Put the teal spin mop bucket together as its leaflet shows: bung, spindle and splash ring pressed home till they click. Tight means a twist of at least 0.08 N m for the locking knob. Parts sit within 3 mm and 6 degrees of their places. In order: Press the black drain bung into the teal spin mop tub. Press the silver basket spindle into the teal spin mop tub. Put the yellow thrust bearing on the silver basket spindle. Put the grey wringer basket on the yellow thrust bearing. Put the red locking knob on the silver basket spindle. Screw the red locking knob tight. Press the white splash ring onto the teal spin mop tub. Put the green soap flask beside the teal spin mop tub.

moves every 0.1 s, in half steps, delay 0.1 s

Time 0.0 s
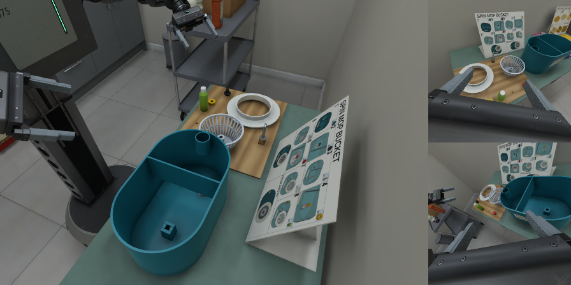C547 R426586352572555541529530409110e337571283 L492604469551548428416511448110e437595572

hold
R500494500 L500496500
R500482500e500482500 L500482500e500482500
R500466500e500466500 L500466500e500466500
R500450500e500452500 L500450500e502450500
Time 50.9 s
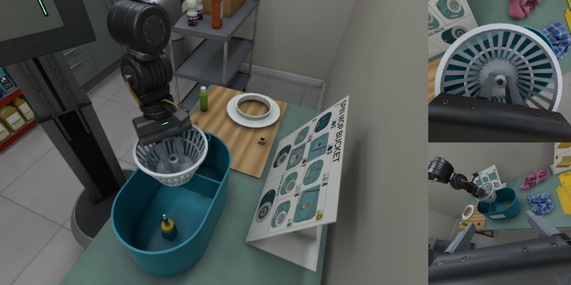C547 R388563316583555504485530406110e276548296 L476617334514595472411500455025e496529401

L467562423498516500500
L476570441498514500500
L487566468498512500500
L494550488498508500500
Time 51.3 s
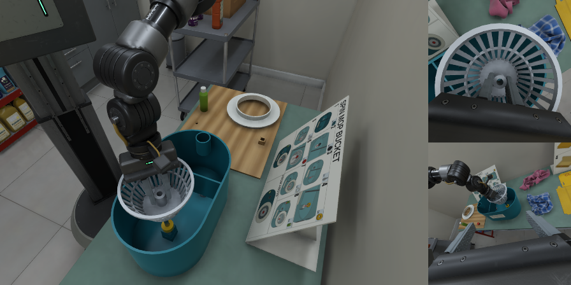C547 R387563316583555504485530406110e276548296 L471629322511595471407500464025e489536393

L500528498
hold
hold
hold
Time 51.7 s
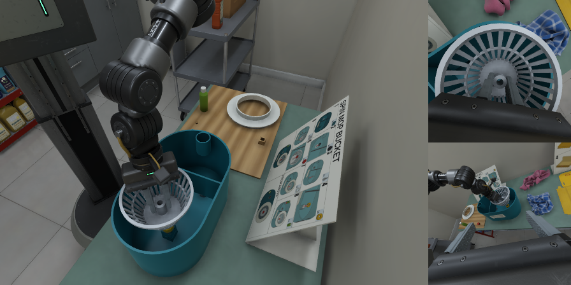C547 R388563316583555504485530406110e276548296 L471634321511595469406500466025e488541391

hold
L502512500
L502526502
L502534502
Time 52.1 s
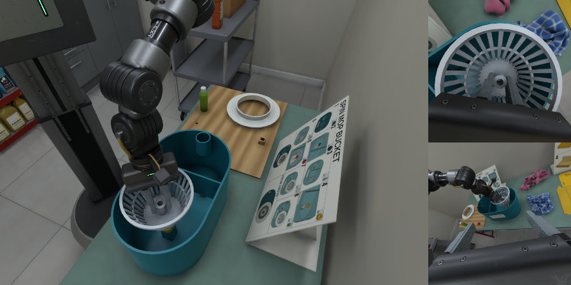C547 R387563316583555504485530406110e276548296 L471635321511595470406500466025e488542391

L500530502
L500526500
L500526500
L500532500e492516494
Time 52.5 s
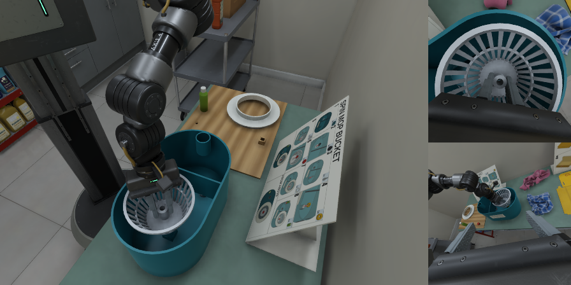C547 R388563316583555504485530406110e276548296 L471641321511595470406500466025e487546391

L500538502
L500540502
L500540502
L500532500
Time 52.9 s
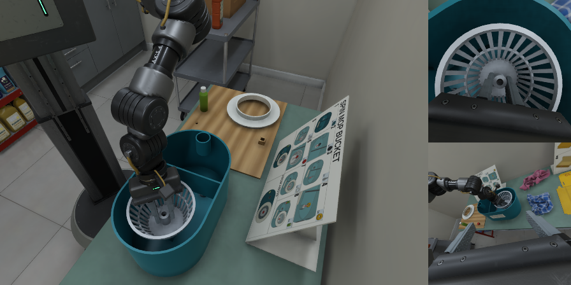C547 R388563316583555504485530406110e276548296 L471649321511595470406500466025e486550390

L500522502
L500512502
hold
hold
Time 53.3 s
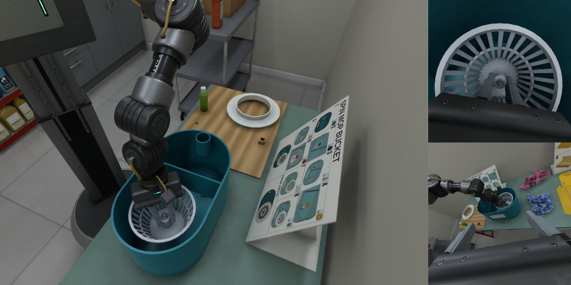C547 R387563316583555504485530406110e276548296 L471653321511595469406500466025e485554390

hold
hold
L500502500500500500517
hold
hold
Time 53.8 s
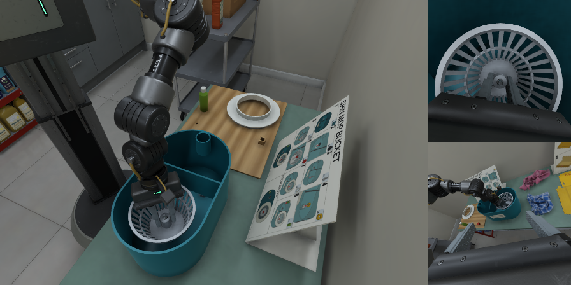C547 R387563316583555504485530406110e276548296 L471653321511595470406500466034e485554390

hold
L500488500
L500468502
L500440500
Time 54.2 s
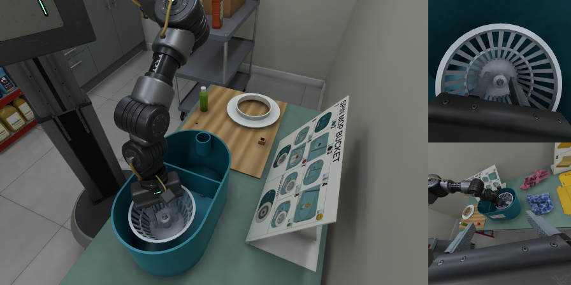C547 R388563316583555504485530406110e276548296 L471651321511595469406500466042e485553390

L500414500
L500402502502496500500
L502404510504488500500
L503416526504478502513
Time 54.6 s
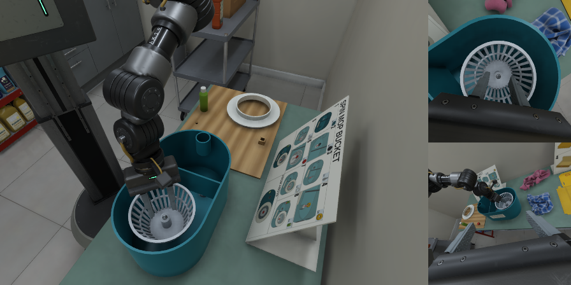C547 R388563316583555504485530406110e276548296 L471635321511595470407500465042e488544391

L504430548506468502500
L506446568508462504500e519452525
L505460582508460504500
L507470590508458504500
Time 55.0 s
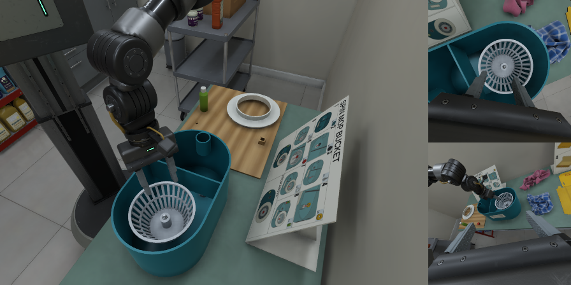C547 R388563316583555504485530406110e276548296 L472621333516596477418500442055e492532396

L505478594506460504500e525470535
L505486596506460504500e521462535
L505490596506460506500e517456535
L503496596506458506500e517464535
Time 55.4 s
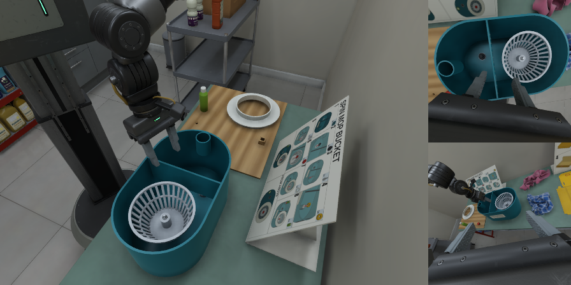C547 R388563316583555504485530406110e276548296 L473618350518597484434500425055e495527401

L503498596506460506500e523478539
L503504596506460508500e527492543
L505508594506460508500e523484543
L505514596506460508500e521484543
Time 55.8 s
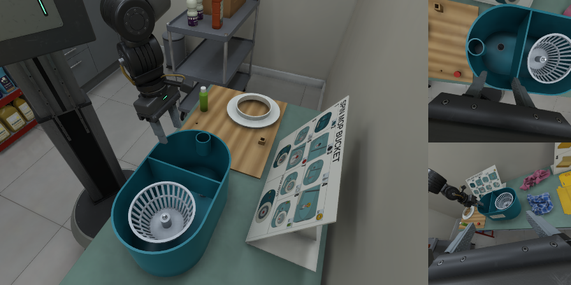C547 R387562316583555504485530406110e276548296 L473618368517598491457499410055e500522409

L503516594504460508500e522498545
L501520592504460508500e528512551
L501528590502460508500e530522555
L503534586502460506500
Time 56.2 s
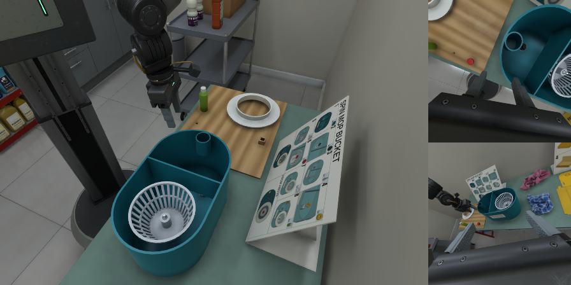C547 R387563316583555504485530406110e276548296 L474621386513599498484500401055e505521419

L501540584502460506500
L501550576502462508500e530558559
L500558570500462508500
L502566564500460508500
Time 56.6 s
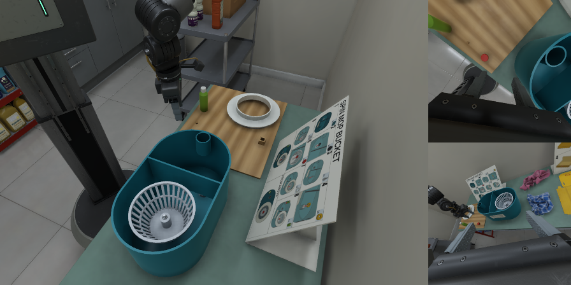C547 R387562316583555504485530406110e276548296 L474630402508600501511500401055e511529430

L500572558498460506500
L500576548498460506500
L499580538498462506500e510580560
L499574526498466506500
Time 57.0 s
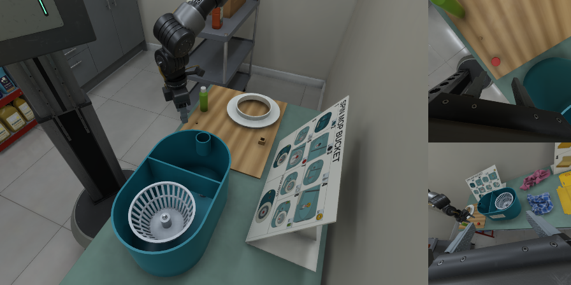C547 R388563316583555504485530406110e276548296 L475644413503600502537500407055e515542441

L499562518496472506500
L500540508496482502500
L500518502
L498504498500498500500
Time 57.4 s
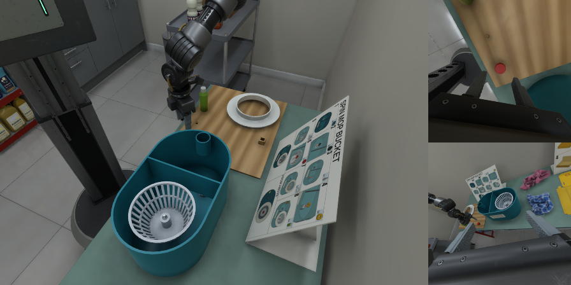C547 R388562316583555504485530406110e276548296 L475656416500600500553500415055e515554449

hold
L500500500
L502504502
L502520502
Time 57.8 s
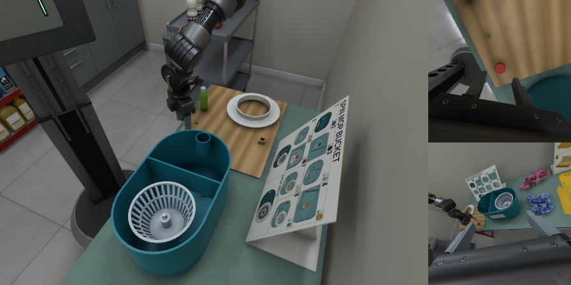C547 R387563316583555504485530406110e276548296 L475656416500600500553500415055e515554449

L502540502
L502558502
L502562500
L502552500
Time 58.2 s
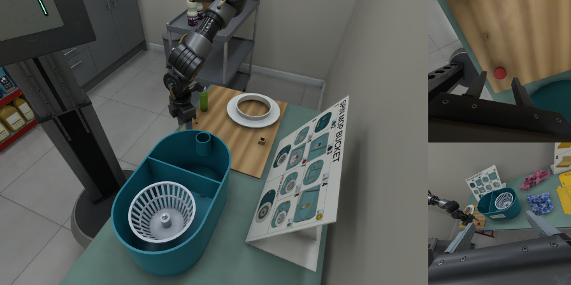C547 R388563316583555504485530406110e276548296 L475666416500600501553501415055e514561449

L500536500
L500518502
hold
hold
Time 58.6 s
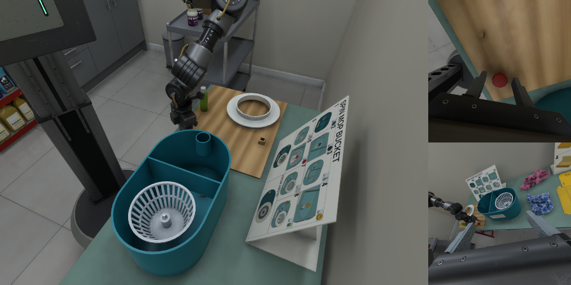C547 R388563316583555504485530406110e276548296 L475671416500600500553500415055e513564449

L500500500500500500472
hold
hold
hold
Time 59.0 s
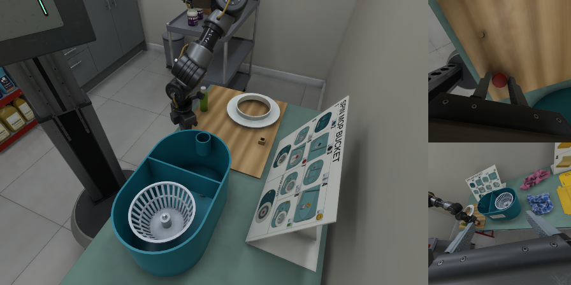C547 R388563316583555504485530406110e276548296 L475671416500600500553500415032e513564449

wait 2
L500498500
L500486500
L500472500
L500462500e508470500
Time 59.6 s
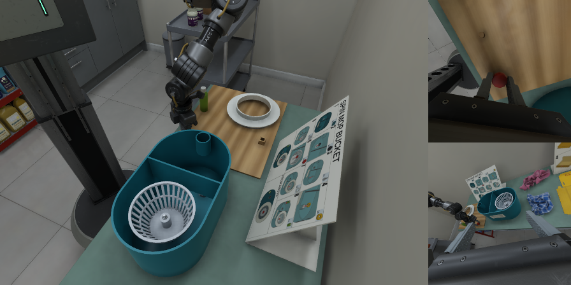C547 R388563316583555504485530406110e276548296 L475669416500600500553500415030e513564449

L500456500
L500454500
L498458500
L500474500
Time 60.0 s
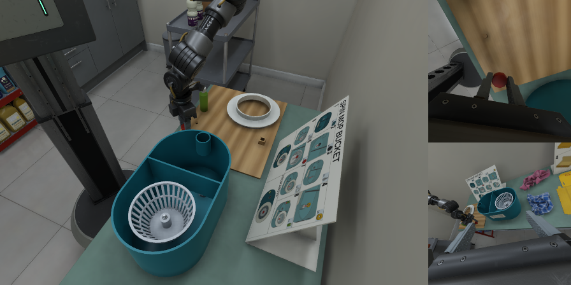C547 R388563316583555504485530406110e276548296 L475661416500600500553500415030e514558450

hold
L500498500
hold
hold
L500478496500490500500
